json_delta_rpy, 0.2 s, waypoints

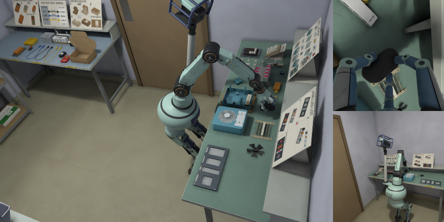R 532 172 85, 39 14 -91, 73 -66 21, 49, tips 0 -37 147, 20 11 143, -32 21 146. Base. Camera 849 -1249 1569, -47 53 -71, 85 50 -18

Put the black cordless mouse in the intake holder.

{"arm": {"position": {"x": -17.6, "y": -42.8, "z": 21.5}, "rotation": {"roll": -0.7, "pitch": 0.5, "yaw": -1.5}, "grip": 0.24, "thumb": {"thumb_x": 0.0, "thumb_y": 10.8, "thumb_z": -3.5}, "index": {"index_x": -0.3, "index_y": -0.1, "index_z": -0.1}, "middle": {"middle_x": 10.2, "middle_y": -13.6, "middle_z": -4.1}}, "base": {"forward": -0.2, "left": 0.1, "turn_left": 0.0}}
